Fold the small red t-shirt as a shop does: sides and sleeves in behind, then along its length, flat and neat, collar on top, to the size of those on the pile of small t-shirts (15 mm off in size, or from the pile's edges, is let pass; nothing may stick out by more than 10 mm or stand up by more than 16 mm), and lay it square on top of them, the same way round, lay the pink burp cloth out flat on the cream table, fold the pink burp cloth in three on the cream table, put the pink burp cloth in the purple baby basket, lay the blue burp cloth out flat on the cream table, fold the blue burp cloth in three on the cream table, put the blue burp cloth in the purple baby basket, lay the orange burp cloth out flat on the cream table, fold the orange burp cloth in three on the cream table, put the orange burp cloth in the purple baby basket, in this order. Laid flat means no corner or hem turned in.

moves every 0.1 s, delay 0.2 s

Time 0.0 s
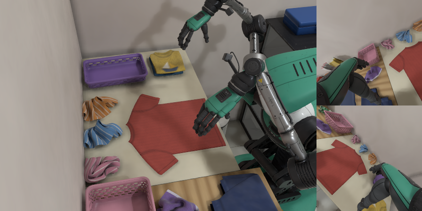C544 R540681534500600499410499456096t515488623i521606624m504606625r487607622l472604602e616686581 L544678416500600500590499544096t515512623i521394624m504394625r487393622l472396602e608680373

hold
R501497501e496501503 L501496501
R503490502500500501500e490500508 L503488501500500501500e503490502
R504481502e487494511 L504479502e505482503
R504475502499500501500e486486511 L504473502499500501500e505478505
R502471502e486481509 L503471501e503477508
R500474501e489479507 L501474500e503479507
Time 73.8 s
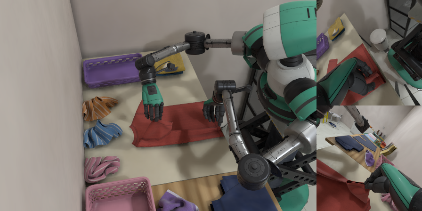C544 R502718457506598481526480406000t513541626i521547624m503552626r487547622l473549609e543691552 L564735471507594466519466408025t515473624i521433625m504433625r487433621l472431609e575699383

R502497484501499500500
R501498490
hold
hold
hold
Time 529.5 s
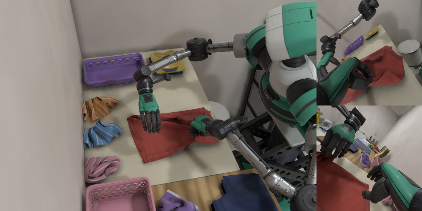C544 R499727454509593464522463410040t515520624i521574625m504574625r487575622l472577609e546698550 L545735452492598515545517412000t515454622i522445625m504445624r488449622l472447609e609698356

L499496503500501500500
L498491507
L497489509500501500500
L497489510500501500500
L497492512
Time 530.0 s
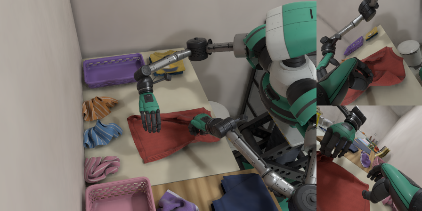C544 R499727454509593464522463410040t515520624i521574625m504574625r487575622l472577609e546698550 L545733454492598516544517412000t515454622i522445625m504445624r488449622l472447609e607698357

L496495514501501500500
L495498515501502501500
L495499515501502501500
L495500515501501501500
L496500514502501501500
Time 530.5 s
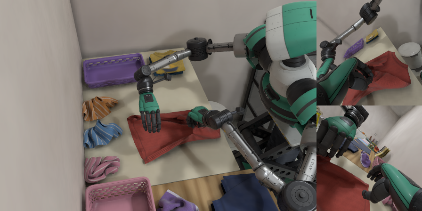C544 R499727454509593464522463410040t515520624i521574625m504574625r487575622l472577609e546698550 L543730460492598516542518411000t515454622i522445625m504445624r488449622l472447609e601700361

L496500513
L497500512501501500500
L498499508
hold
hold
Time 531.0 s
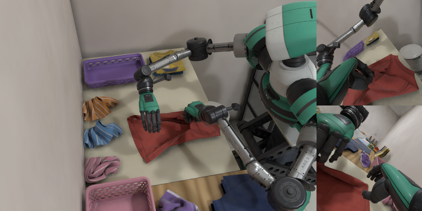C544 R499727454508593464522463410040t515520624i521574625m504574625r487575622l472577609e546698550 L540730468492598519540520411000t515454622i522445625m504445624r488449622l472447609e595702366

hold
hold
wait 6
R500500491503498501500e495493490
R501501483507496502500e491488479
R501504478509494503500e491488472 L500500499
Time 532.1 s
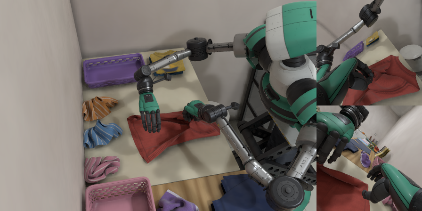C544 R499727454509593464522463410040t515520624i521574625m504574625r487575622l472577609e546698550 L540730468492598519540521411000t515454622i522445625m504445624r488449622l472447609e594702366

R501507477510494503500t500499500m500501500r500501500l500501500
R501511477512494503500
R501514478513493504500i500501500
R501517481513492505500
R501519484511493505500
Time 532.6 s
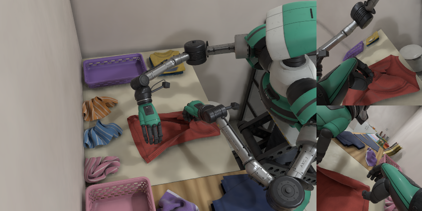C544 R499731443506598483534482408041t515519624i521574625m504575625r487576622l472578609e542693535 L540730468492598519540520411000t515454622i522445625m504445624r488449622l472447609e595702366

R501521489507496503500
R501523493
R500524495
R500523497
R501515498
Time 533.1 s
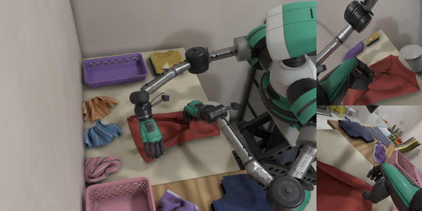C544 R499742437502600497542497409041t515519624i521575625m504575625r487576622l472578609e543692520 L540730468492598519540521411000t515454622i522445625m504445624r488449622l472447609e595702366

hold
hold
Rt500503500i500498500m500497500r500497500l500498500
Ri500499500m500499500r500495500l500495500
Rt501510499i500496500m500498500r500495500l500495500
Rt500502500m500498500r500499500l500498500
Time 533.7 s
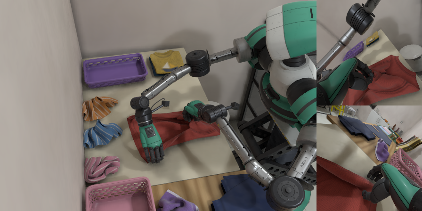C544 R500747436501600497542496409041t515519624i521575625m504575625r487575622l472577609e544695518 L540730468492598519540521411000t515454622i522445625m504445624r488449622l472447609e595702366

Rt500507499i500497500m500497500r500497500l500497500
Rt499497500i500499500m500499500r500501500l500501500
Rt499500500i500498500m500498500r500498500l500498500
Rt500501500i500499500m500499500r500496500l500496500
Rt501512498i500495499m500497499
Rt502520495i500491498m500495499
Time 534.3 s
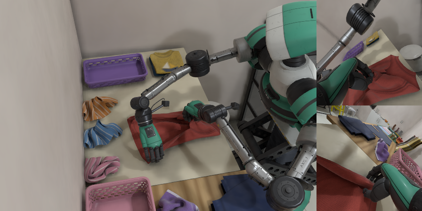C544 R500748436501600497542496409031t515524624i521571625m504571625r487571622l472573609e544695518 L540730468492598519540521411000t515454622i522445625m504445624r488449622l472447609e595702366

Rt502520494i500490498m500494499r500498500l500498500
Rt501514495i500492498m500494499r500497500l500497500
Ri500494499m500495499r500496500l500496500
Rt500505499i500495499m500496499r500496500l500496500
Ri499494499r500497500
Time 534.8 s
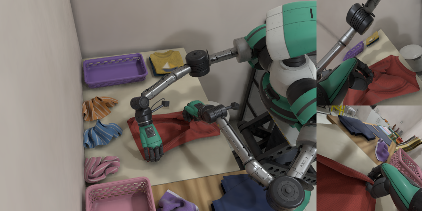C544 R500748436501600497542496409002t517545619i521560623m504564624r487565622l472567609e544695518 L540730468492598519540521411000t515454622i522445625m504445624r488449622l472447609e595702366

Rt500506498m501497499r500497500l500497500
Rt500507498i499493498m501497500r500497500
Ri500492498m500497500l500498500
Rt501508497m500497500r500498500l501498500
Ri500491497m500496499r500498500l501498500
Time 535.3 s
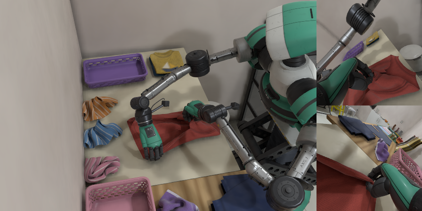C544 R500748436501600497542496409000t516546620i520560624m504560623r487560622l472562609e544695518 L540730468492598519540521411000t515454622i522445625m504445624r488449622l472447609e595702366

Rt501509496i500490497l500498500
Rm500496499
Rr500499500l500499500
Rt500510496m500496499r500499500l500499500
Rt500511496i499490497l500499500
Rr500499500l500499500
Ri499489496m500495498r500499500l500499500
R500499500t501512495i499488496r500498500l500498500
R499496501498501499500 L499501503499501500500
R497492501496501498500 L498502506498501499500
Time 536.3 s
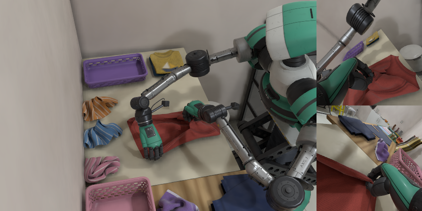C544 R500747436501600497542496409000t517546621i521560625m504558624r487555622l472557609e544695518 L540730468492598519540521411000t515454622i522445625m504445624r488449622l472447609e595702366

R497491502496501498500 L498502507498500499500
R497491502495501498500 L498502507498500499500
R497492502495502498500 L498502507497500499500
R497493503495502498500m501495498 L498503508497501499500
R497494504494501498500e499500508 L497504508497501499500
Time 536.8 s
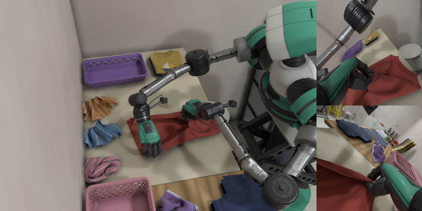C544 R498744437505599490540489409000t517546621i521560625m504558624r487554622l472556609e543695519 L539731471494599516539517410000t515454622i522445625m504445624r488449622l472447609e591702369

R497495505493501498500 L497504508497500499500e490497508
R496495507493501497500 L497503508497500499500
R497496509493501497500 L497504508497501499500
R496497511493501497500 L498505508497501499500
R496498511493501497500 L498505507496500499500
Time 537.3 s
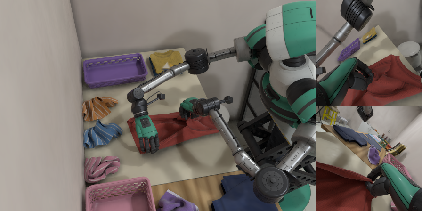C544 R497741439509597478537477410000t517546621i521560625m504558625r487554622l472556609e543696524 L537733475496599510539511408000t515454622i522445625m504445624r488449622l472447609e586701373

R496498512492501497500 L498505507496500499500
R497499512492501497500 L497505507497501499500
R497501511493500497500 L497505506497501499500
R497501510493500498500 L498505506496500499500
R498503509493501498500 L499506506496500499500
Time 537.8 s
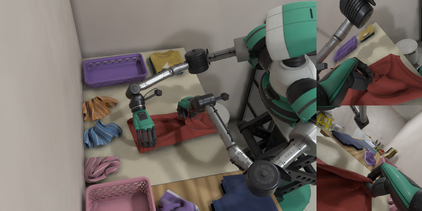C544 R495740444514593465534462414000t517546621i521560625m504558625r487554622l472556609e544700529 L536736478499600504538504407000t515454622i522445625m504445624r488449622l472447609e581701379

R498504509493501498500 L499506506497500499500
R498505509494500497500 L498505504497500499500
R498505508494500497500 L499504504497500499500
R498505507495501498500 L499504503498500499500
R499506506495501498500 L499504503498501499500
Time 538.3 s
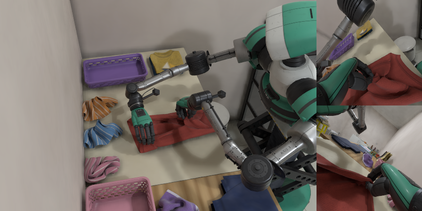C544 R493742449518587454531451419000t517546621i520560625m504558625r487554622l472556609e545703531 L535739481501600497538497407000t515454622i522445625m504445624r488449622l472447609e578701383

R499506506495500499500 L499504503498501499500
R499505506496500499500 L499504502498500499500
R500503504498500499500
R500501501 L501500501
hold
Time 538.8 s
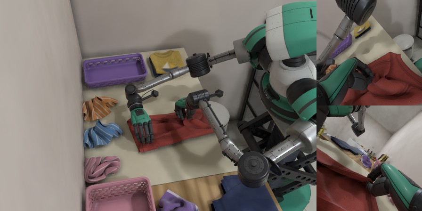C544 R493744452520582447529443423000t517546621i520560625m504558625r487554622l472556609e546706530 L534742482503600494537493407000t515454622i522445625m504445624r488449622l472447609e576701387

R500499500500500500500
L500500500
R500500500
hold
hold
hold
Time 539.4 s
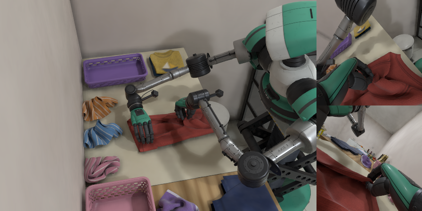C544 R492745452520582446529443423000t517546621i520560625m504558625r487554622l472556609e546706530 L534742482503600494537493407000t515454622i522445625m504445624r488449622l472447609e576701387

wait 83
R500501500499500500500 L500503501498500500500
R500503499 L500506502496500499500
R501504499499500499500 L499507502495500498500
R501503499 L500507501495500498500
R500501499499500500500t500507498i500490497m500496499r500501500l500501500 L500504501t502492496i499509497m500502499r500498500l500498500
R500498499t499495502i500497499m499500500r500505500l500505500 Lt501503500i499501499m500499500r500494500l500495500
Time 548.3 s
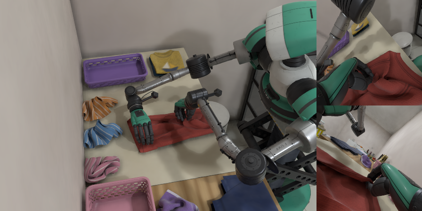C544 R493746451521581445528442424000t517546621i520560625m504558625r487554622l472556609e546706528 L534744483505599489537487408000t515454622i522445625m504445624r488449622l472447609e574700389

R501497499t498486503i500502500m500504500r500508500l500506500 Lt500513502i499494500m500494501r500493499l500490500
R501498499i500501500m500502500r500506500l500506500 L501498500t500511503i500495501m500496502r500493500l500494500
R500498499t499485501i500508500m500507500r500508500l500507500 Lt500515503i500490501m500492502r500492500l500493500
R500497501t500495500i500502500m500502500r500502500l500503500 L500497500t500506501i500496500m500497500r500495500
R498497508t500494500i500506500m500506500r500506500l500507500 L499491502t500506500i500495500m500494500r500493500l501493500
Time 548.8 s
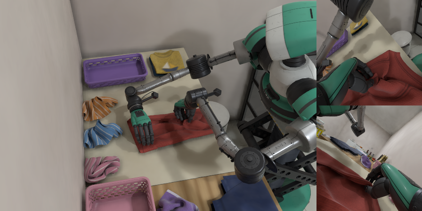C544 R493745451521581445529441424012t515533624i521561625m504561625r487561622l472562609e546707528 L534745483505599487537486408009t515465624i521440625m504440625r488441622l472439609e574700390

R495497517t500498500i500503500m500503500r500503500l500504500 L499484505t500501500i500499500m500499500r500498500l501498500
R494496520t500496500i500505500m500505500r500505500l500506500 L500481505t500503500i500497500m500497500r500496500l500496500
R494496520501500500500m500502500l500502500 L501483502r500498500l500498500
R496494517503501501500t500497500i500503500m500503500r500503500l500503500 L500484497502500501500e500492495
R497493515506502502500t500497500i500503500m500503500r500503500l500503500e499495523 L500486492504500501500t501500500i500501500r500501500l500501500
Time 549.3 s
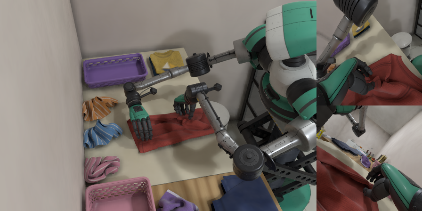C544 R490744457521581445529441424027t515526624i521568625m504568625r487568622l472571609e546706530 L534738484505599487537486408022t515472624i521435625m504435625r488434622l473432609e572698391

R498492513509503502500 L500487486504500501500i500501500r500501500l500501500
R497489512509503502500t500497500i500502500m500502500r500502500 L499488480504500502500t500499500i500499500
R497488511509503503500 L498488473505500502500i500501500m500501500
R498488511510503503500t500498500i500502500m500502500r500502500l501502500 L499489468505500502500i500499500m499500500r500501500l500501500
R498487511511503503500 L498490466505500502500t500495499i500503500m500501500
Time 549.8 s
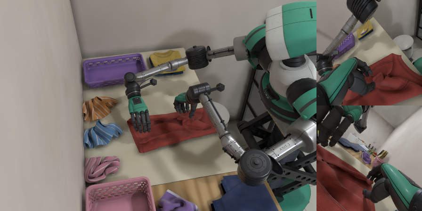C544 R488740465515588455527452416034t515522624i521572625m504572625r487572622l472574609e546703540 L534731478502600494537493407023t515472624i521434625m504434625r488434622l472432609e575696385

R498486512510503503500t500498500i500502500m500502500r500502500l500503500 L497492465505500502500t500498500i500502500m500502500r500502500l500502500
R497487513510504503500 L497493467505500501500t500496500m500501500
R497489515510504503500 L497494470504500501500t500500501i500501500m500502500r500502500l500502500
R497490518509503502500 L497495473t500498500i500502500m500501500e516496484
R497491520508503501500 L497495475502500500500t500493498i500505499m500503499r500502500l500502500e514495486
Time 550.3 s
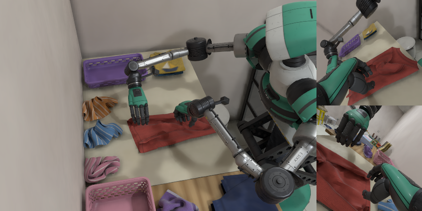C544 R486734472507596472523471407039t514520624i521574625m504574625r487575622l472577610e546697549 L532727460499600503537504407018t515469624i521436625m504435625r488436622l472434609e587697371

R497492522508504501500 L496496476t500498500i500501500m500501500
R496493523507504501500 L496497477501500500500t500501500i500501500m500502500
R496493523506503501500 L496497479501500501500t500499500m500500501l500501500
R496493522506503501500e503489510 L496498480501500501500t500501500m500501500r500501500l500501500
R497494521506503501500 L497499481501500500500t500498500i500501500
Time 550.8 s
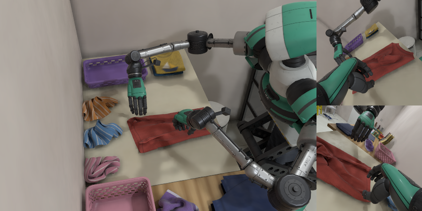C544 R484730484503599485517485403039t514520624i521574625m504574625r487575622l472577610e547692556 L530725447498600506537507407013t515466624i521439625m504438625r488438622l472436609e595696363

R496495521505503501500 L497499483501500500500t500494498i500503499m500502499
R498498513 L498500489t500501500i500500501m500501500
R499499505 Li500499500
R500500500501500500500
Lt500502501
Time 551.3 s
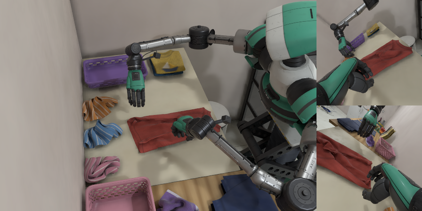C544 R482728493501600493513492401039t514520624i521574625m504574625r487575622l472577610e548689560 L529724439497600508537508408009t515463623i521440625m504439625r488439621l472437609e600695360

hold
hold
hold
R499502497l500499500 L498502506i500501500m500501500r500501500l500501500
R499505493501500500500r500499500l500498500 L496505512500501500500t500499500
R498508491502501500500t501505500i500498500m500499500 L494508515t500495499
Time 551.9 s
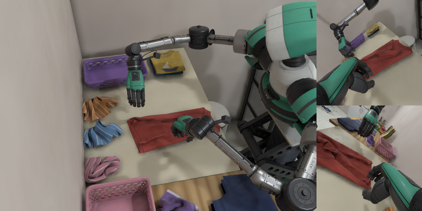C544 R482728493501600493513493401039t514520624i521574625m504574625r487575622l472577610e548688560 L529724439497600508537508408012t515467625i521439625m504439625r488439621l472437609e600695360

R497509492502501500500t501501500m500498500r500498500 L493509515499500500500t500499500m500501500r500501500l500501500
R498509492502500501500t501503500i500498500m500499500l500499500 L494511516499500500500t500497499
R498510492502500501500t501507499i500495499m500498500r500498500l500498500 L494512516t501494498i500503499m500502499r500501500l500501500
R498512492502501500500t500500501i500499500m500500501 L495514515499501500500t501500500i500499500m500501500
R499513493502501500500t500504500i500497500m500498500r500498500 L495515514t500498500i500501500m500501500r500501500l500501500
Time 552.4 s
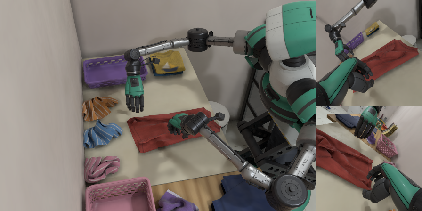C544 R481733489500600497513497401035t515522624i521572625m504573625r487573622l472575610e546689556 L525729447498600507536507407008t515463624i521440625m504441625r488440621l472438609e594698365

R500513495502500500500t499498501i500501501r500499500 L495516513499500500500t499503502i500499501
R500513497502500501500 L496517511499500500500t499500500
R500513498i500501500 L498516508t500494498i500503499m500502499
R500513498 L499516507t500501500i500502500m500501500e498503504
R500513499t500499500 L499517505
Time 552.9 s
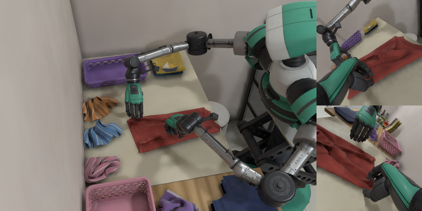C544 R480740486500600500512500401031t515524625i521570626m504571625r487571622l472574610e546692553 L523738454498600505536505407006t515462624i521441625m504442625r488441621l472439609e589701370

R500512499 L499516504m500499501
R500511499 L501516503
R500509499 L500513501
R500505500 L500508500
hold
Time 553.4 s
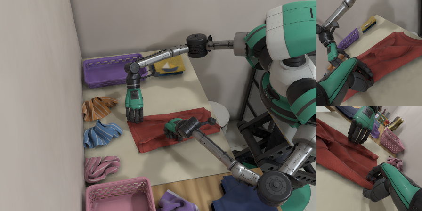C544 R480746486500600500512500401032t515523625i521570625m504571625r487571622l472574610e546694551 L522747456498600505536505407006t515463624i521443625m504442625r488441621l472439609e589704372

hold
L500501500
R501500500
hold
hold
hold
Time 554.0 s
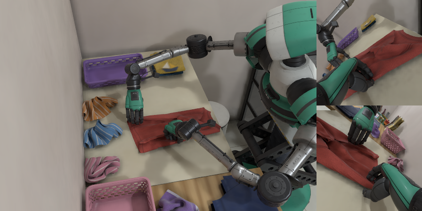C544 R480747486500600500512500401032t515523625i521570625m504571625r487571622l472574610e546695551 L522748456498600505536505407006t515463624i521443625m504442625r488441621l472439609e589705372

L501501500
L501502500
hold
L500501500
Lt500501500
Li500499500
hold
L500502500
hold
L501502500
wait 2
Rt500503500i500497500m500498500r500497500l500498500 Lt500499500
Rt500504499i500498500m500499500r500494500l500494500
Rt501510498i500495499m500498500l500494500 Lm500499501
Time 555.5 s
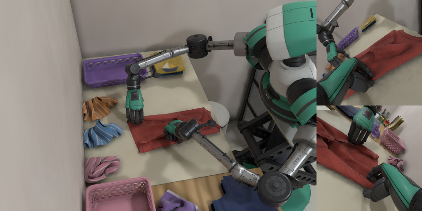C544 R480747486500600500512500401032t515523625i521570625m504571625r487571622l472574610e546695551 L522749456498600505536506407007t515464624i521443625m504443625r488441621l472439609e589705372

Rt500501500i500499500m500501500r500499500l500498500 Li500499501
Rt500505499i500497499m500499499r500498500l500497500
Rt500498501i500500501m500498500
Rt500501501i500497501m500496501 Lt501500500
Li501499500
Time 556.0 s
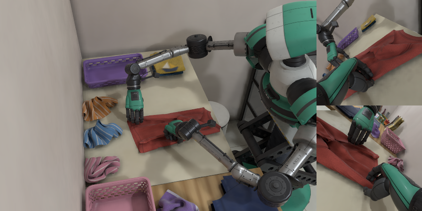C544 R480747486500600500512500401024t515529624i521566625m504569625r487566622l472568610e546695551 L522749456498600505536506407006t515464624i521443626m504443625r488441621l472439609e589705372

Rt500501500i500498500m500500501r500499500l501499500
Rm500497500l501500500
Rt500503500i500495500m500496500r500497500l500496500
Rt500504500m500494499r500496500
Rt500505499i500496499m500498499r500494500l500494500 Lm500498500
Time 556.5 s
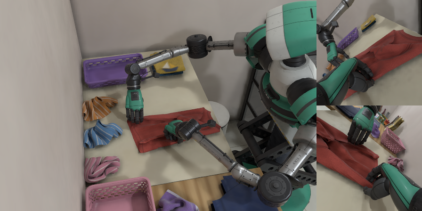C544 R480747486500600500512500401019t515530624i521564626m504565626r487563622l473565610e546695551 L522749456498600505536506407006t515464624i522443625m504443625r488441621l472439609e589705372

Rt501514496i500492497m500496498r500494500l500494500 Li500499500
Rt502520493i500489496m500494498r500495500 Lt499500500
Rt502519493i500490496 Lm500499501
Li499499500
Ri499490496m500497499r500499500l500499500 Lt500501500i499500501
